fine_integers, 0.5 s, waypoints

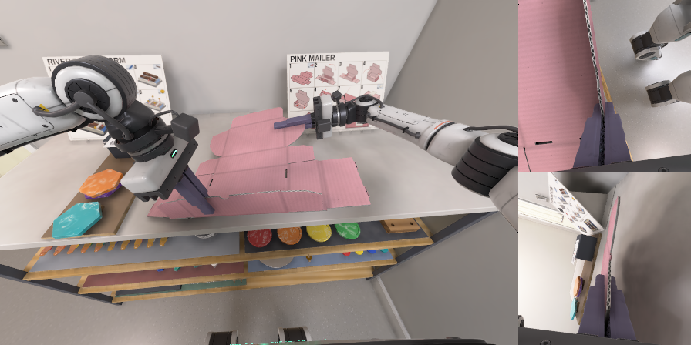R 657 -88 115, 16 94 -29, 10 -30 -95, 2. L 365 99 98, -3 -29 -96, -99 15 -2, 2. Base. Camera 151 -3 422, 70 -3 -72, -4 -100 0
65733,-8805,11464,-18678,154,-2156,237,36508,9929,9812,18953,-22145,3036,234,0,0,0

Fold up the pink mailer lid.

65425,-7168,15522,-17863,-3538,-4527,0,37632,9160,8636,19832,-22213,2673,41,6,5,2
